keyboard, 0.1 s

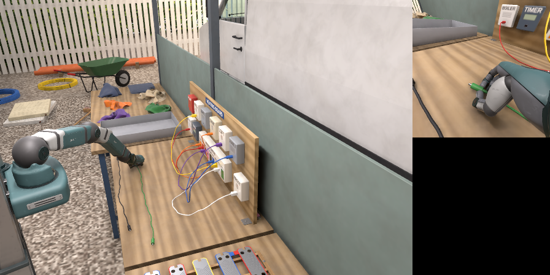R -470 965 1801, -35 83 44, 78 0 62, 2, tips 18 34 105, 18 58 107, 7 44 71. Base. Camera 964, -2 40 92, 100 4 0

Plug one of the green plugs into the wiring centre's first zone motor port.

> r9 s2 x2 thumb 1 1 1
